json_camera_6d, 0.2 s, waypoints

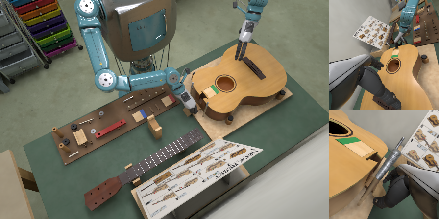R 130 -11 1185, 17 34 92, 52 76 -38, 33, tips 15 14 124, 15 80 125, 6 44 73. L 349 -287 1107, 0 44 90, 23 -87 43, 96, tips 15 12 123, 21 -106 124, 4 -106 125. Base. Camera 1089, 0 -45 -89
{"right": {"position": [0.130, -0.011, 1.185], "rotation": [0.836, -0.547, 0.047, 0.522, 0.764, -0.379], "gripper": 0.033, "thumb": [0.015, 0.014, 0.124], "index": [0.015, 0.080, 0.125], "middle": [0.006, 0.044, 0.073]}, "left": {"position": [0.349, -0.287, 1.107], "rotation": [-0.972, -0.210, 0.104, 0.234, -0.871, 0.433], "gripper": 0.096, "thumb": [0.015, 0.012, 0.123], "index": [0.021, -0.106, 0.124], "middle": [0.004, -0.106, 0.125]}, "base": [0.000, 0.000, 0.000]}

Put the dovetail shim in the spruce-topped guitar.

{"right": {"position": [0.133, -0.007, 1.195], "rotation": [0.834, -0.551, 0.040, 0.522, 0.762, -0.382], "gripper": 0.035, "thumb": [0.015, 0.012, 0.124], "index": [0.015, 0.082, 0.125], "middle": [0.006, 0.044, 0.075]}, "left": {"position": [0.349, -0.287, 1.107], "rotation": [-0.972, -0.210, 0.104, 0.234, -0.871, 0.433], "gripper": 0.096, "thumb": [0.015, 0.012, 0.123], "index": [0.021, -0.106, 0.124], "middle": [0.004, -0.106, 0.125]}, "base": [0.000, 0.000, 0.000]}
